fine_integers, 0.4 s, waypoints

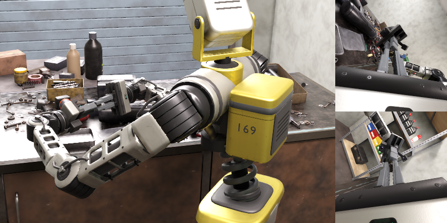R 492 -97 1015, 15 99 0, 27 -4 96, 9. L 497 -67 1015, -14 -99 0, -59 8 80, 12. Camera -402 1095 1619, 44 -81 -39, -87 -48 3
49177,-9741,101497,-4537,-21060,-21561,903,49651,-6655,101539,14661,-6046,3882,1204

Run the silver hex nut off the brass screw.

49191,-9744,101489,-4527,-21102,-21550,2403,49654,-6662,101560,14668,-6017,3845,6
